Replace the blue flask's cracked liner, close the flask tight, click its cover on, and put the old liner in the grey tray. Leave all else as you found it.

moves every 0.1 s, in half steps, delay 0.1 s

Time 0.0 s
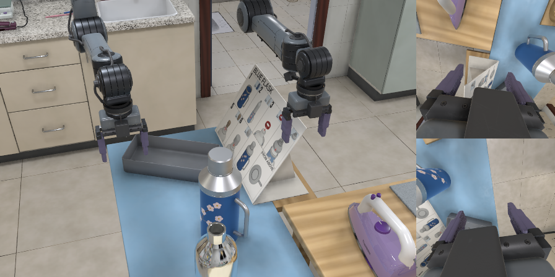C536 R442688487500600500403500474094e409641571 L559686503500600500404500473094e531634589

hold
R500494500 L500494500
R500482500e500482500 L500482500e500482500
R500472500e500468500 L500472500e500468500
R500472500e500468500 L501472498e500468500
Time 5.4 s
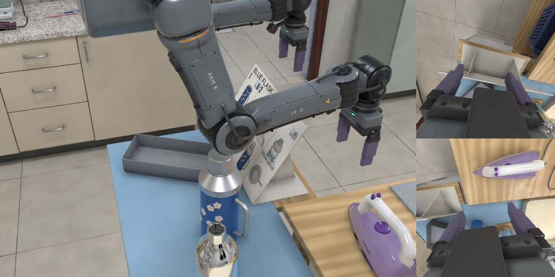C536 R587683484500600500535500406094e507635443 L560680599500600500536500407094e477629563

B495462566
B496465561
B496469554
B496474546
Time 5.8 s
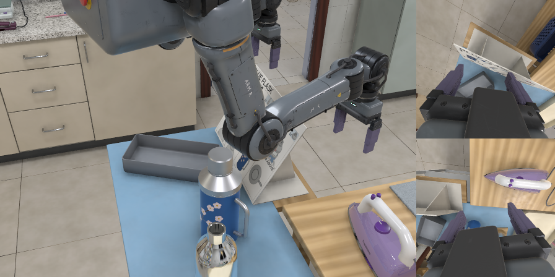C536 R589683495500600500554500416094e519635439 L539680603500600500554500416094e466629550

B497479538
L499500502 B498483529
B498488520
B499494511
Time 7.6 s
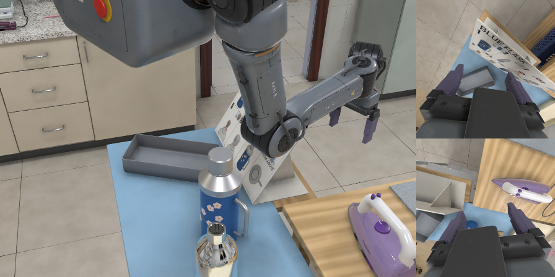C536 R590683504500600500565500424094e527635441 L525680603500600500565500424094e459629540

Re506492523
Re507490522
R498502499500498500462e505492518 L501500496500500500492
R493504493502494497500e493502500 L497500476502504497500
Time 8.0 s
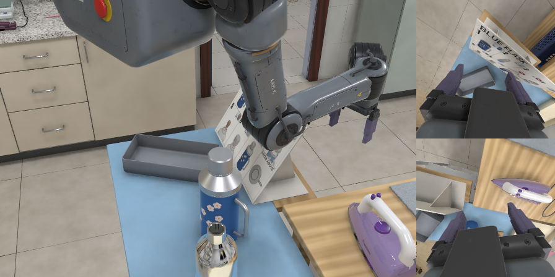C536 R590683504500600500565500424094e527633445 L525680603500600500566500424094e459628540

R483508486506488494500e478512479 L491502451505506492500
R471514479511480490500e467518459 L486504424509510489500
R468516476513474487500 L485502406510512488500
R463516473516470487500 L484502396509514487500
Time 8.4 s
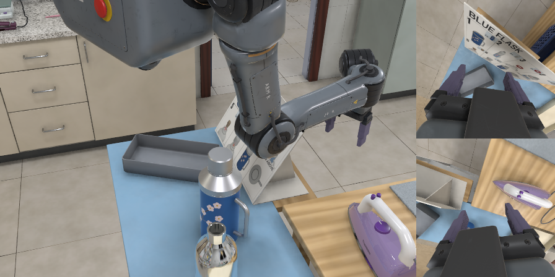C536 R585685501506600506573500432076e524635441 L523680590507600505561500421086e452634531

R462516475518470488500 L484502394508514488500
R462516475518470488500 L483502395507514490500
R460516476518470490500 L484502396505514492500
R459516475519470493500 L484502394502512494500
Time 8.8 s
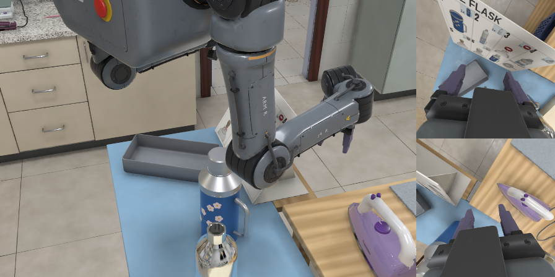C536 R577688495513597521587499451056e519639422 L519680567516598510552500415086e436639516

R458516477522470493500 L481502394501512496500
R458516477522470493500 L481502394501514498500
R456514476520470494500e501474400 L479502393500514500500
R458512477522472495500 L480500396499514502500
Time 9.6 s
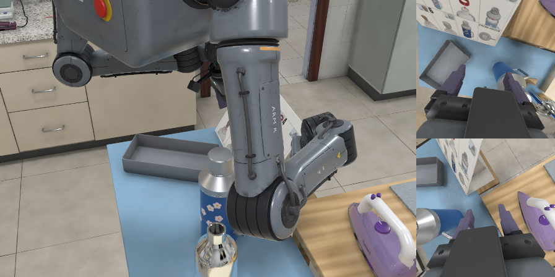C536 R558695484503584554600500494056e517631381 L510681519517598506533500406086e412637517

R457512474523472501500 L479502393494514513500
R454512472522470503500 L478502395495514516500
R455514473521470504500 L479500400496512517500
R454514475521472504500 L483500420497510515500
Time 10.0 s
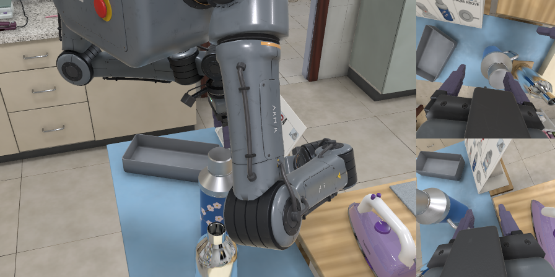C536 R548698478489574566599500517056e516626372 L505681496507600502524500403086e415638520

R451512473520472506500 L490500443497508512500
R452512471519470508500 L494500472
R455512470521470509500 L498500492
R454512472521470509500
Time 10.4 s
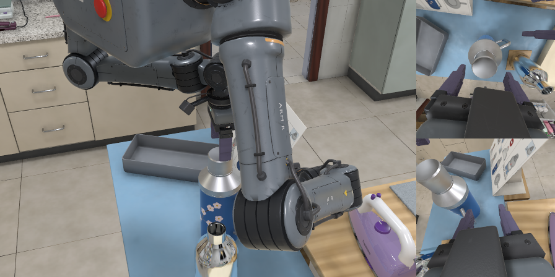C536 R538701472470562572592500538056e519623369 L503681485500600500519500402086e419639516

R452512471519472510500
R453512469518472512500
R456512469516472513500
R466508475512478510500
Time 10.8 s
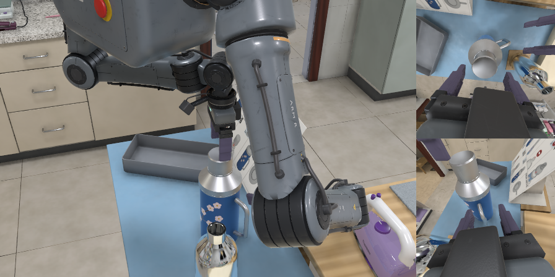C536 R526704465448547571580500559056e527623371 L503681485500600500519500402086e419639516

R478506483507484507500
R487504491
R497500498502498501500
R498500499
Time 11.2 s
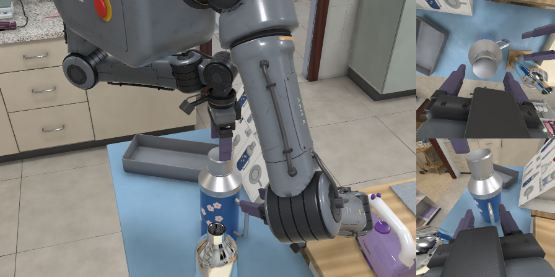C536 R523704462441542569576500565056e530623373 L503681485500600500519500402086e419639516

hold
R501502503500498500488 L500504500
R501508513500496500500 L499520502
R500518526500492500500 L499538504
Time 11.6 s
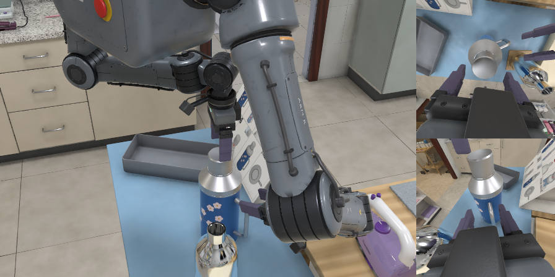C536 R523705463440542568575500566056e531623373 L503682485500600500519500402086e419639516

R490536534500488500500 L499552504
R480552535500486500500 L501556503
R476550530 L499546502
R477542523 L500532500
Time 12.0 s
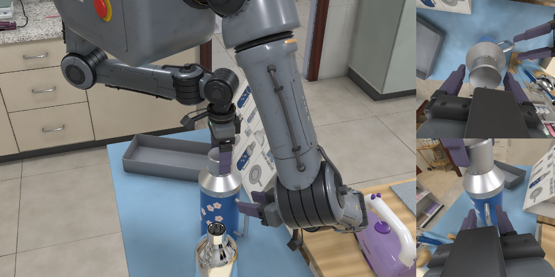C536 R520714470435541563570500572044e535628385 L503693486500600500519500402086e418639516

R484534513 L499516497
R489522510
R496510507
hold
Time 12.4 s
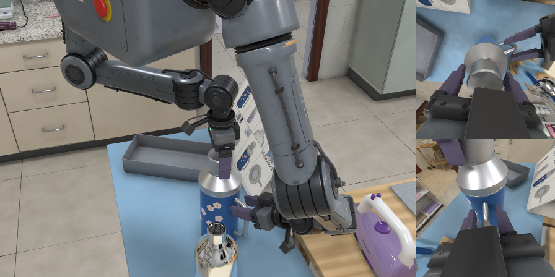C536 R516720473434542563569500572044e535631393 L503696486500600500519500402086e418639516

hold
R500500500498500499460 L500500500500500500464
R500500500498500499460
R500500500500500500460
hold
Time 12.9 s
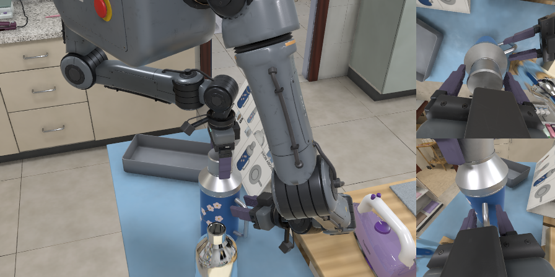C536 R516720473435543563569500572042e535632393 L503696486500600500519500402085e418639516

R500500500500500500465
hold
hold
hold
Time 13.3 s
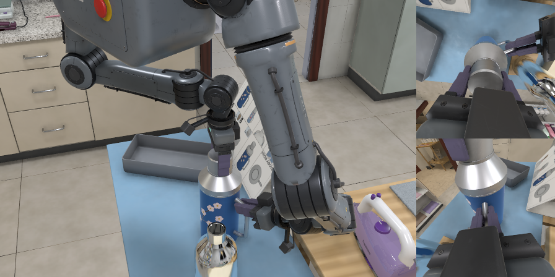C536 R517720473435543563570500571013e535631393 L503696486500600500520500402063e418639516

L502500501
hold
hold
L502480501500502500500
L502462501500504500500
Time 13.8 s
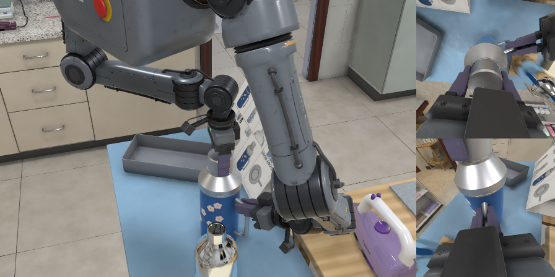C536 R517720473435543563570500571013e535631393 L503696486500600500519500402063e418639516

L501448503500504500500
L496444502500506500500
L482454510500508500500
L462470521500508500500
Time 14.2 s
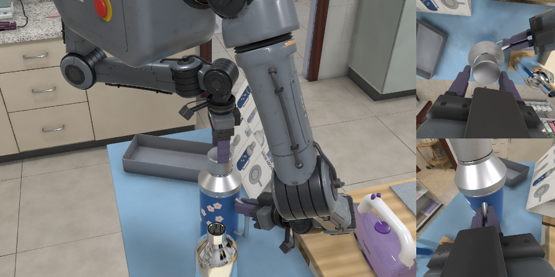C536 R517720473435543563570500572013e535631393 L503685486500600500515500401064e418639516

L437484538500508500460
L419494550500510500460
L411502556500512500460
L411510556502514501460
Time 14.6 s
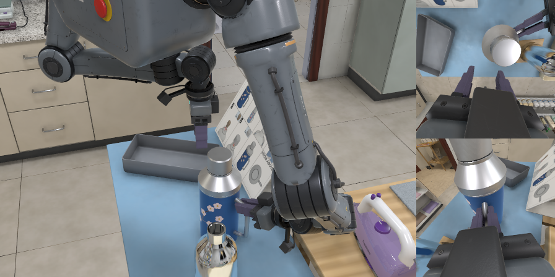C536 R517720473435543563570500572013e535631393 L486682497501600500507500400050e398633520

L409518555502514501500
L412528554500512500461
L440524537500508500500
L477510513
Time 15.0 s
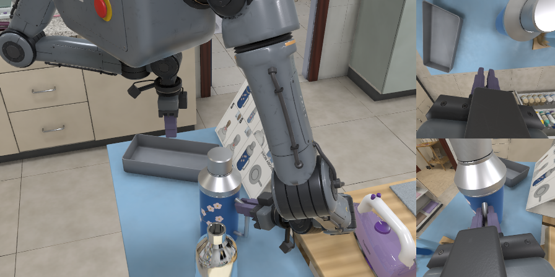C536 R517720473435543563570500572013e535631393 L469686507500600500498500400003e381624518

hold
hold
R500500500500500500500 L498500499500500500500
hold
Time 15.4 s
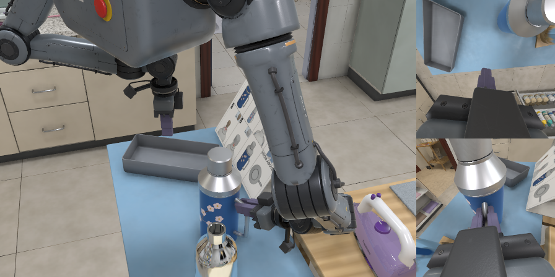C536 R517720473435543563570500572013e535631393 L468686508501600500497500400000e378622517

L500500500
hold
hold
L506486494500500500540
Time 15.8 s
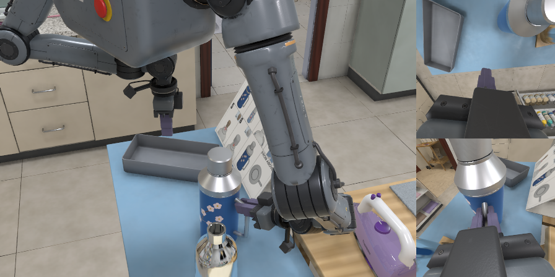C536 R517720473435543563570500572013e535631393 L468686508501600500497500400000e378622517

L517472489500500500540
L538472479500500500540
L556480465500500500540
L570488455500500500540
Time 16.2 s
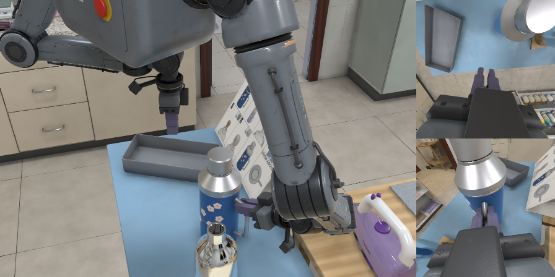C536 R517720473435543563570500572013e535631393 L475681503501600500497500400026e386627520

L577496452499500502540
L580500452499500502540
L578500451500500500531
L573504455
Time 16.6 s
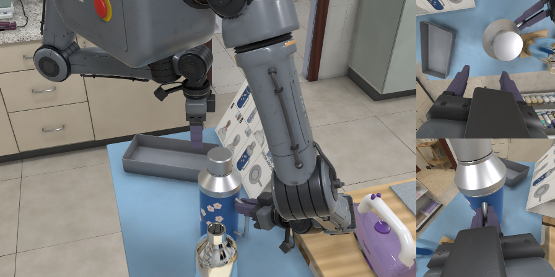C536 R517720473435543563570500572013e535631393 L491681494500600500497500400076e401634519

L564508461
L545516472
L523522484
L509516494
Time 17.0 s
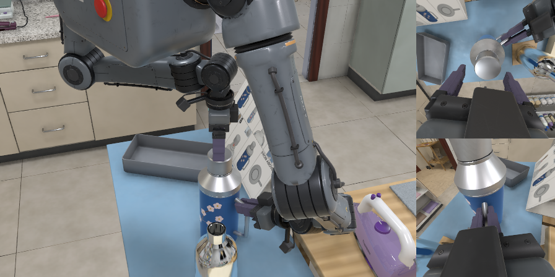C536 R517720473435543563570500572013e535632393 L503683486500600500498500400086e417638515

hold
hold
hold
L498516499
L497532498
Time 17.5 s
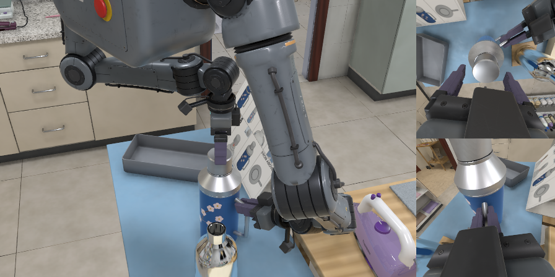C536 R517720473435543563570500572013e535631393 L503685486500600500498500400086e418639515

L498540499
L500542500
L500536500
L500526500
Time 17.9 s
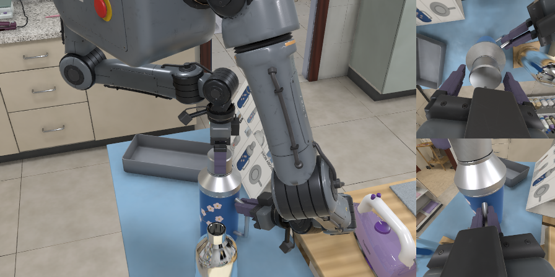C536 R517720473435543563570500572013e535631393 L503693486500600500498500400086e417639515

L500512500
hold
hold
L500500500500500500460
L500500500500500500460
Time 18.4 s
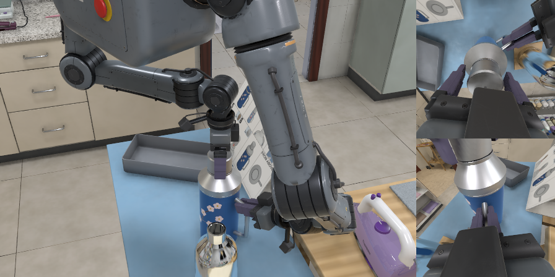C536 R517720473435543563570500572013e535631393 L503696486500600500498500400086e417639515

L500500500500500500460
hold
L500500500500500500460
L500500500500500500460
L500500500500500500490
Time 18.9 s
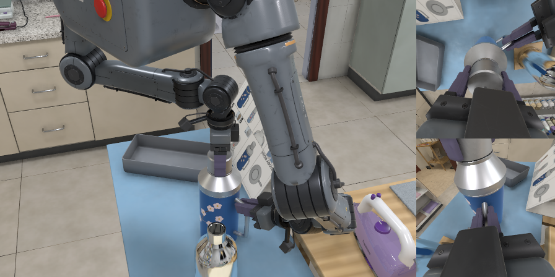C536 R517720473435543563570500572013e535631393 L503696486500600500498500400064e417639515

L500500500500500500490
L500500500500500500490
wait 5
L500482500500502500500
L500462500500506500500
L499450502500510500500
L496446502500512500500
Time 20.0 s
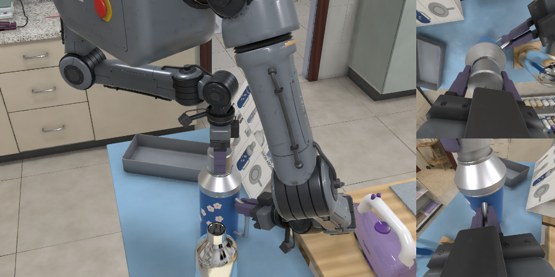C536 R517720473435543563570500572013e535631393 L503691486500600500494500400064e417639515

L483454511500512500500
L464468522499514502500
L439484539501520503500
L420494548502524501500
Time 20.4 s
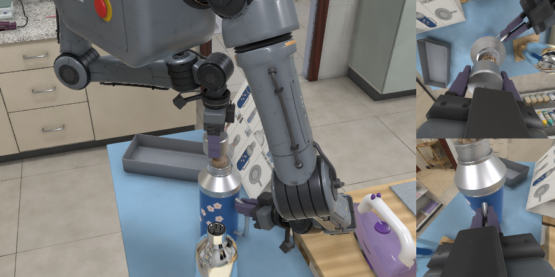C536 R517720473435543563570500572013e535631393 L499682488500600499486499401064e413638514

L411502556500524500500
L411510556500524500500
L411518556500524500500
L413528556501526498500
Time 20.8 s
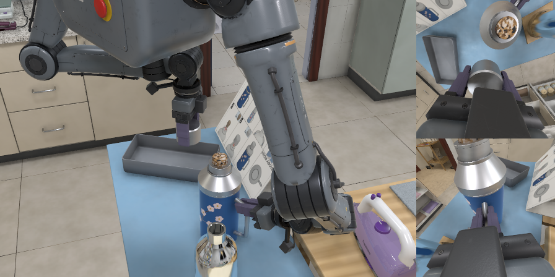C536 R517720473435543563570500572013e535631393 L480682500500600499468499405064e391630516

L418540552503526499500
L425554549502524501500
L434570543500524500500
L442582534500526500500
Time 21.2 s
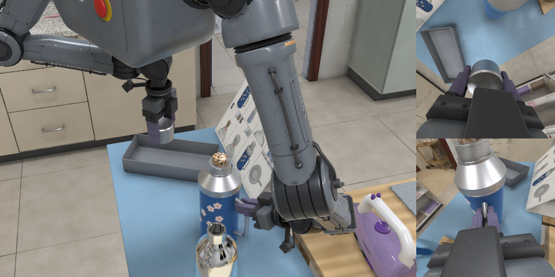C536 R517720473435543563570500572013e535631392 L462691512500600500450500414064e373619509

L460592529503526499500
L472600520500524500500
L485604512500524500500
L494606501500526500500
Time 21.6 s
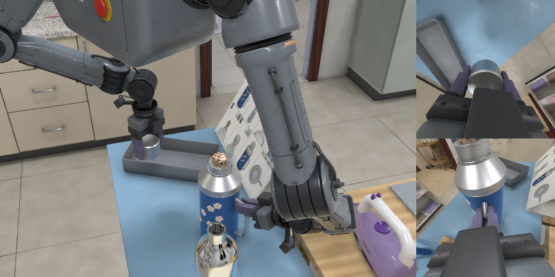C536 R517720473435543563570500572013e535631392 L452711518500600500434500425064e372617510

L498604503500526500500
L498604499498524499500e547534519
L499604497500524500500e553534513
L501600498500524500500e557534511
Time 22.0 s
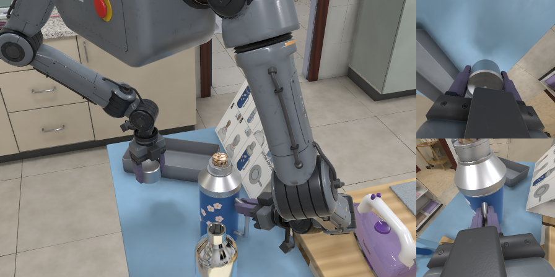C536 R517720473435543563570500572013e535631393 L451735518500600500421500439064e381624518

L502578501500520500500
L500554500500512500500
L498528499500506500500
hold
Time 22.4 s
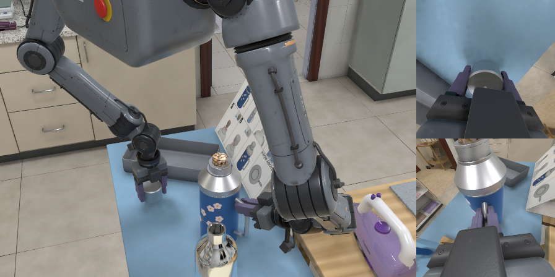C536 R517720473435543563570500572013e535631393 L451753518500600500413500451064e392630520

hold
hold
L499512502
L500524500
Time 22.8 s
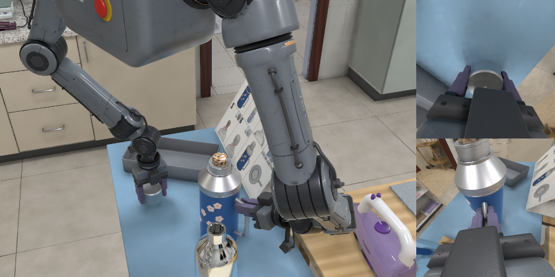C536 R517720473435543563570500572013e535631393 L451755518499600500412499452064e393631520

L503524499
L500516500500500500518
L500508500
hold
